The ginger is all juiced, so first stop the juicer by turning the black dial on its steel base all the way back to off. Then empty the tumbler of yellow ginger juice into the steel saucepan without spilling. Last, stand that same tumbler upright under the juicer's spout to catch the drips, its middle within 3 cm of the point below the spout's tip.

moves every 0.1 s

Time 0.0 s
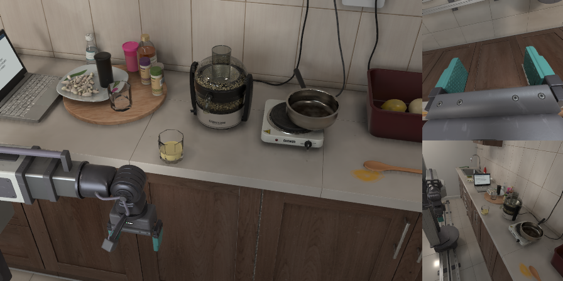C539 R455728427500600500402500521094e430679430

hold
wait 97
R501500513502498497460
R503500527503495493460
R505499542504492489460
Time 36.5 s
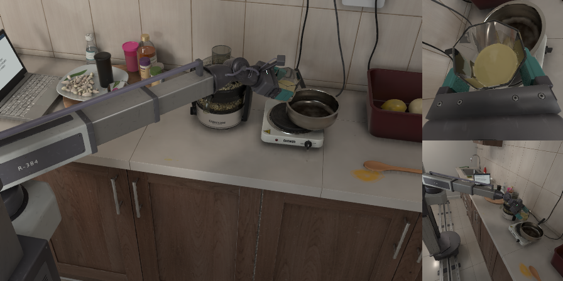C539 R561700559584547528516529406078e498677529

R541499537512502504500
R538499539513503505500
R535499540514504505500
R528499535515505506500
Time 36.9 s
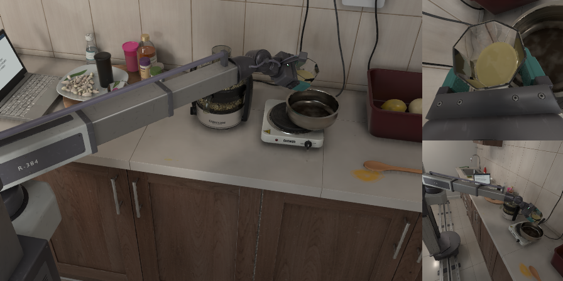C539 R577700575582546533508547412078e515677542

R520499528516506506500
R510499516515507506500
R504499506514507506500
R501499501513507505500
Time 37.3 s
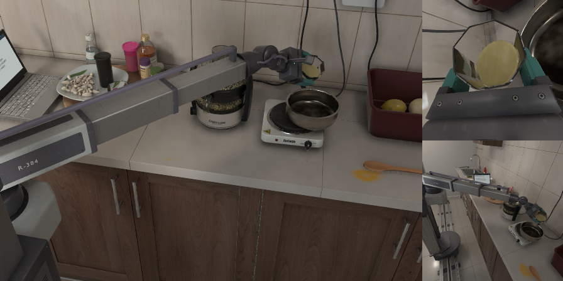C539 R581700580581546535495565424078e522677548

R501499500512506505500
R501499501510506504500
R502499500510506504500
R501500500510505504500
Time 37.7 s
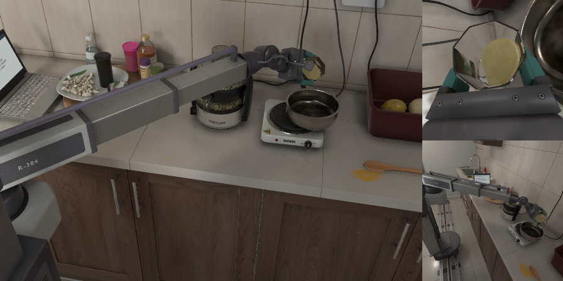C539 R582699581582546535485575436078e522677549

R501500500510505504500
R501500499509506505500
R502501499509506505500
R502501499510506505500
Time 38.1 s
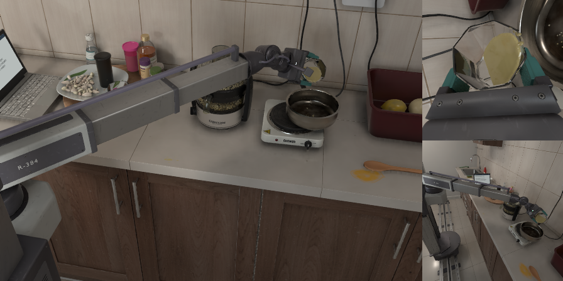C539 R583700580581548534474582448078e523677549

R501501499510506505500
R501501499510506505500
R501502498510506505500
R502502497510506505500
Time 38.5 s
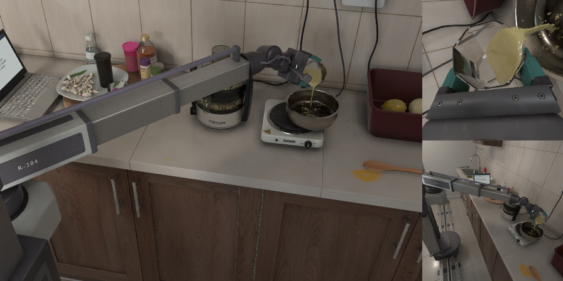C539 R584701580580549534464586464078e524677548

R502502497510506505500
R502501496510506506500
R502502495510507506500
R502502495510507506500
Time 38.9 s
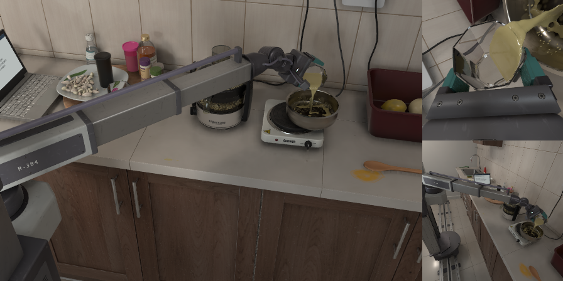C539 R584702578579550534453586480078e525677547

R502501495511508506500
R503500494513508506500
R503499493514509506500
R503499492514509506500
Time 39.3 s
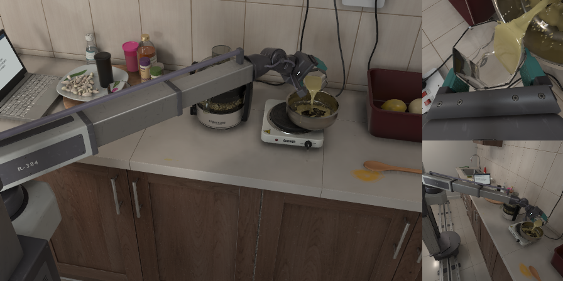C539 R586702576579551534445583503078e527677545

R502499492514509506500
R502498492515509506500
R502497491516510505500
R502496491516510505500
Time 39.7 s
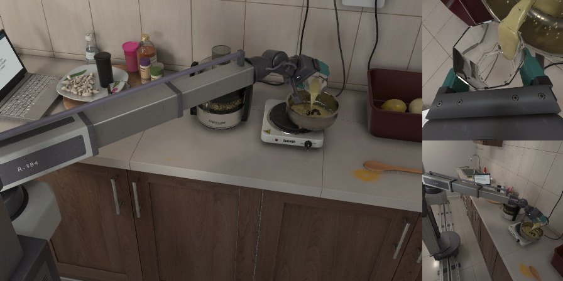C539 R587701572580550534441575529078e527677542

R501495491516509504500
R501495491516509504500
R500496492515508503500
R500498495510505502500
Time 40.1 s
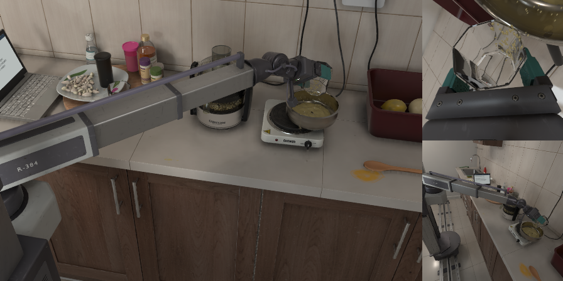C539 R587700569581547535442563551078e527677538

hold
hold
hold
hold
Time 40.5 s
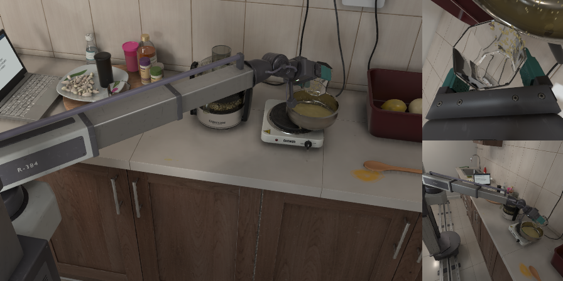C539 R587700569581546535442562553078e527677538

hold
hold
R499499501
hold
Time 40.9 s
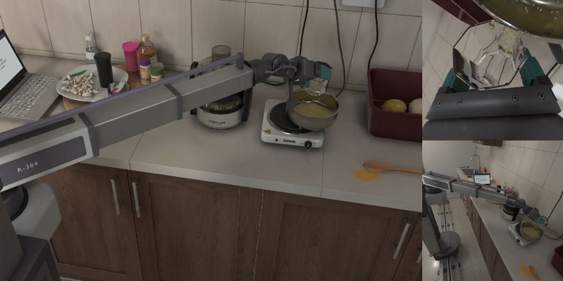C539 R587700569581546535442562553078e526677538

hold
hold
hold
hold
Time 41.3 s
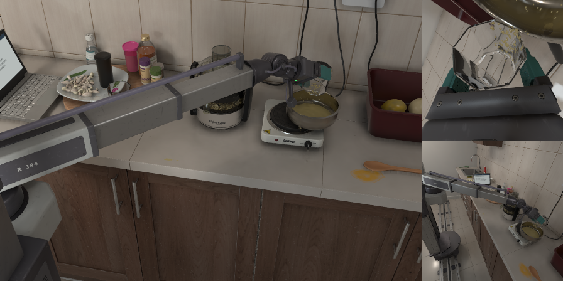C539 R587700569581546535442562553078e526677538

hold
hold
hold
hold
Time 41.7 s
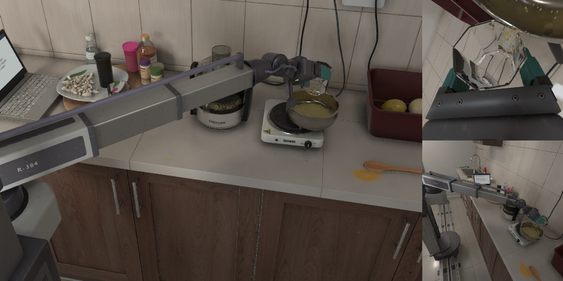C539 R587700569581546535442562553078e526677538

R500500499482490492500
R500500499463479484500
R500499500455475481500
R499499500455474480500
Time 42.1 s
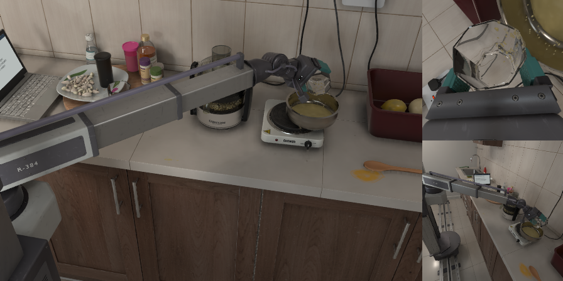C539 R587700569581547534451587497078e527677538

R499499500455474480500
R500500499455474480500
R500500500456474480500
R497500499457475481500
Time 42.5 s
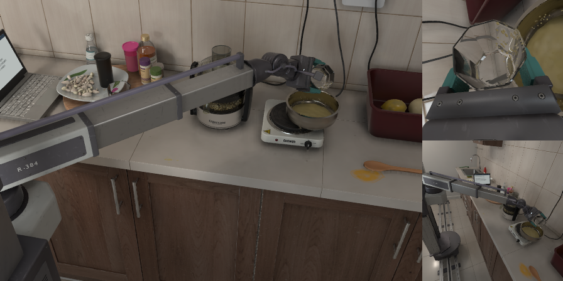C539 R587700569581547535489571430078e527677538

R480499491469482486500
R463498482483489492500
R453498477491492495500
R452499476492493496500
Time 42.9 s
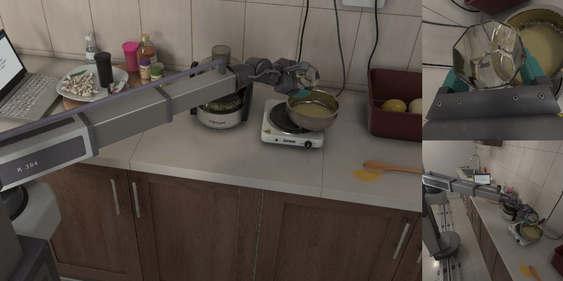C539 R572699562581546537510551414078e514677531

R453499476492493496500
R453499476492493496500
R453499477492494496500
R453499478492494496500
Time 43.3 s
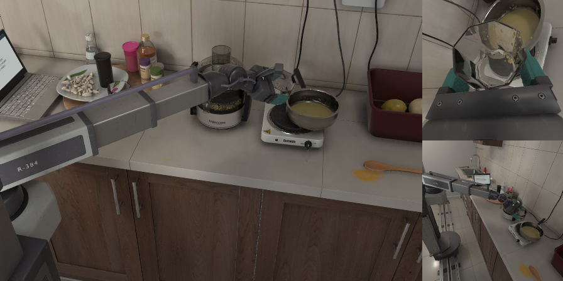C539 R552699552580545539521539410078e495677520

R453500478492493496500
R452499479492493496500
R451499480492493495500
R451499482491493495500
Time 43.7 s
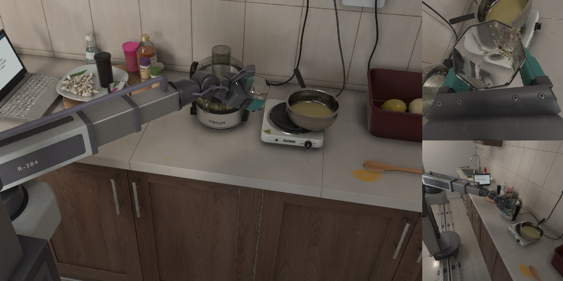C539 R532699543579545541533526409078e475677510

R451500483491493495500
R450500485492493495500
R449499488492493495500
R448499491492493495500
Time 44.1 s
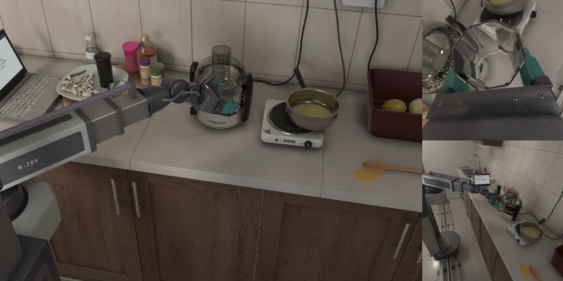C539 R511699537578544544543511411078e455677501

R448500494492492495500
R451500497492492495500
R469500499495495497500
R488500500
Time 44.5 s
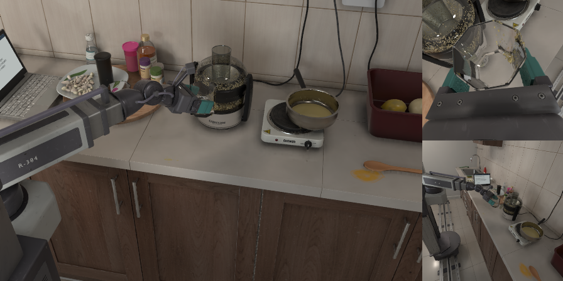C539 R494698536577544546551500414078e439677497

hold
hold
hold
R500501500500500500500
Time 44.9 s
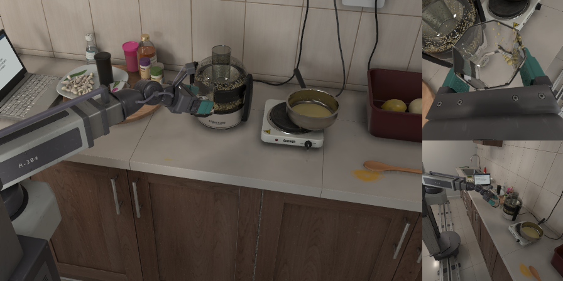C539 R494699536577544546551501414078e439677497

R500506500e500506500
R500513500e500513500
R500519500e500520500
R500525500e501522501
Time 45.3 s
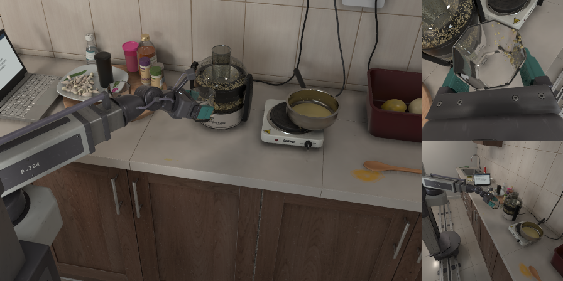C539 R494704536577544546552500414078e439682497

R500530500e501523501
R500529500e501523501
R499526500e500523500
R499526500e500523500
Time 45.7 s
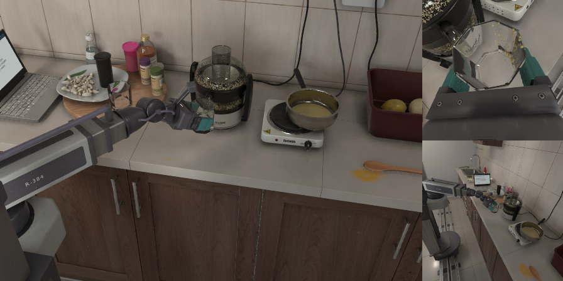C539 R494715536576546546552501414078e439692497

R500525500e500523500
R500526500e500523500
R500526500e500523500
R500526500e500523500
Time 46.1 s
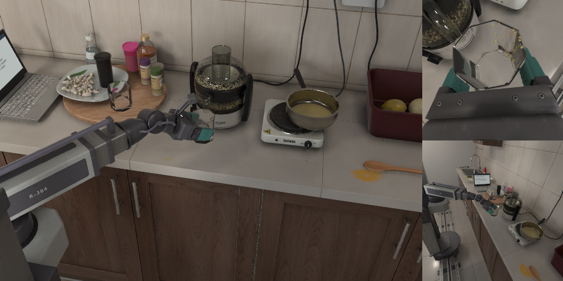C539 R494725537576546546552500414078e439702497

R500525500e500523500
R500525499e500523499
R499522499e499523499
R500517500e498520499
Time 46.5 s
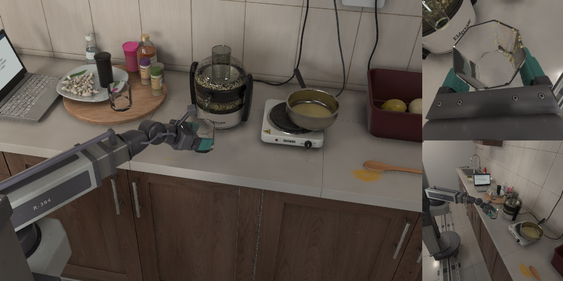C539 R494735536577545546552500414078e439712497

R500509500e499511500
hold
hold
hold
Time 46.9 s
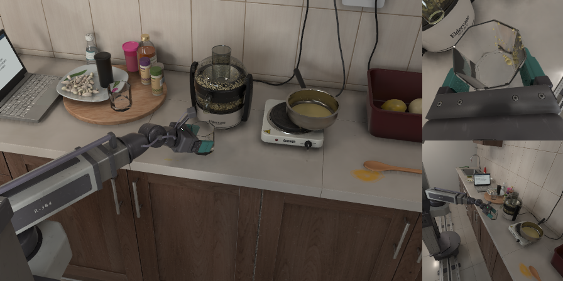C539 R494736536577544546552500414078e439714497

hold
R500500508
R500500516
R501500520
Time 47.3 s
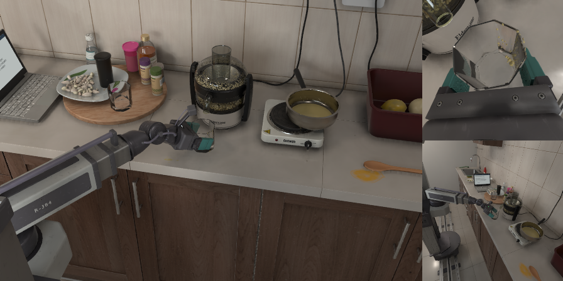C539 R495736541577545546551500414078e439714500

R501500520
R501500520
R501500518
R501502511499499501500
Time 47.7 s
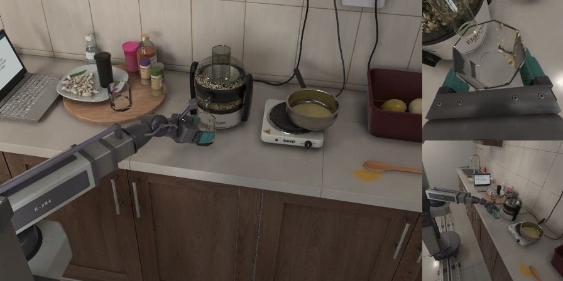C539 R495736548577545546552500414078e440714507

R500504504498499502500
R500503500499500502500
hold
hold
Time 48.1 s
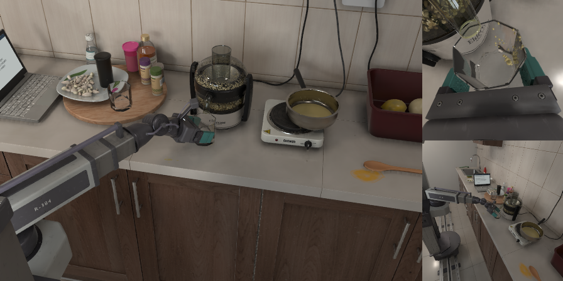C539 R495737549576547546552500415078e441714508

R500501500500500500516
hold
hold
hold
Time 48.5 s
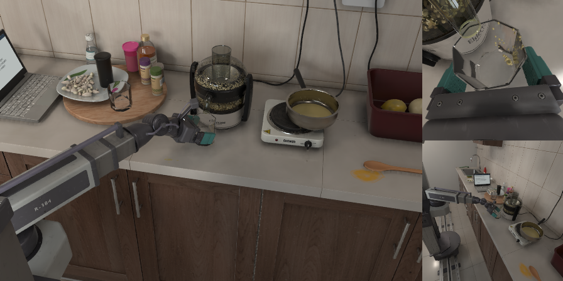C539 R495737549576547546552500415094e441714508

hold
hold
R496500497
R489500493
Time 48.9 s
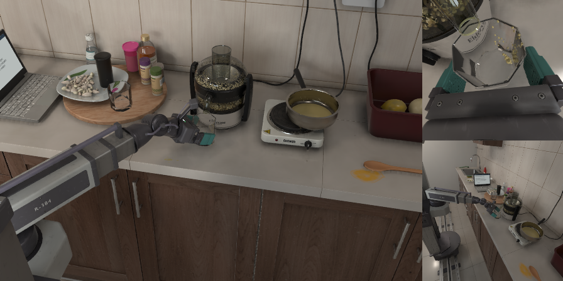C539 R494737548576547546552500415094e441714508

R481500488
R474500484
R469500481
R468500481
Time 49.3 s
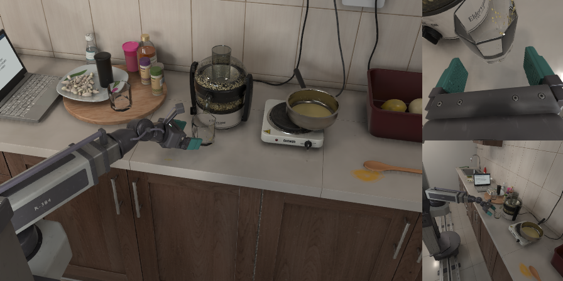C539 R483737541576547546552500415094e431714501

R475500485
R488500493
hold
hold
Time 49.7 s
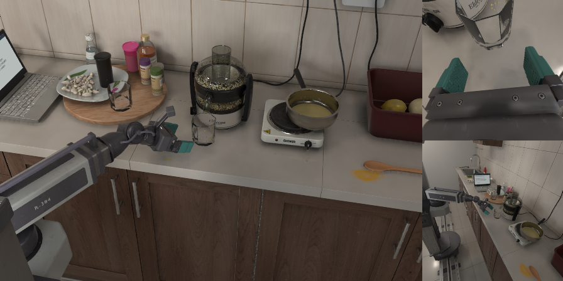C539 R478737538576547546552500414094e425714497

hold
hold
hold
hold
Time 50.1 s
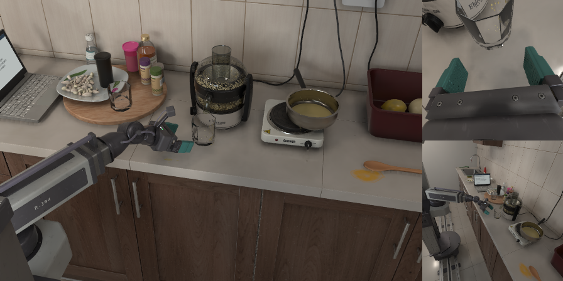C539 R478737538576547546552500415094e425714497

hold
hold
hold
hold
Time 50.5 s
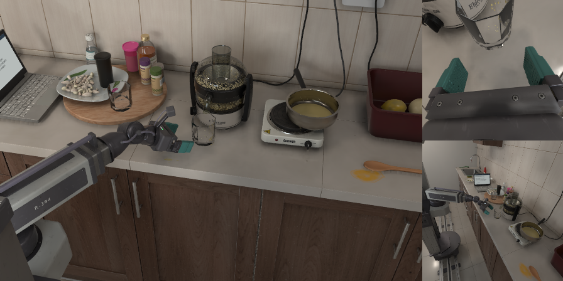C539 R478737539576547546552500415094e425714497

hold
hold
hold
hold
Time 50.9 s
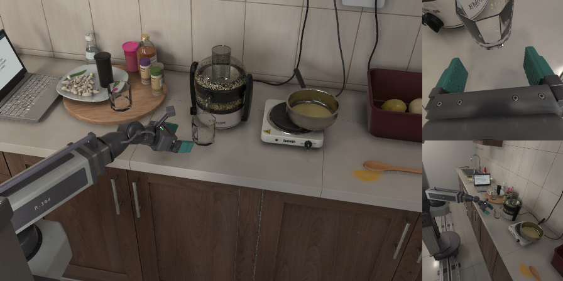C539 R478737539576547546552500415094e425714497

done
